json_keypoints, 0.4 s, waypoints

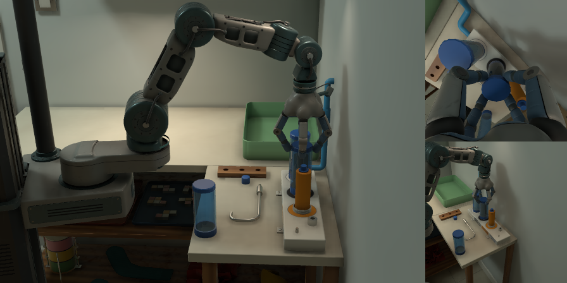R 631 -65 176, 0 0 -100, -31 -95 0, 53, tips 0 -36 157, 36 0 157, 0 36 157, -36 0 157. Base. Camera 150 -1413 812, 16 90 -40, 98 -18 -3
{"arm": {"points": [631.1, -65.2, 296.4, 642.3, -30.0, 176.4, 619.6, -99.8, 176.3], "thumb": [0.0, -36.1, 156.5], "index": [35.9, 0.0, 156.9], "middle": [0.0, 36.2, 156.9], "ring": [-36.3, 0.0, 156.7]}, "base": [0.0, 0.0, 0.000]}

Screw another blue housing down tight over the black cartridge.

{"arm": {"points": [631.1, -65.2, 296.4, 645.3, -23.5, 176.5, 616.6, -106.3, 176.3], "thumb": [0.0, -43.4, 156.7], "index": [43.9, 0.0, 157.0], "middle": [0.0, 43.5, 157.0], "ring": [-43.7, 0.0, 156.8]}}
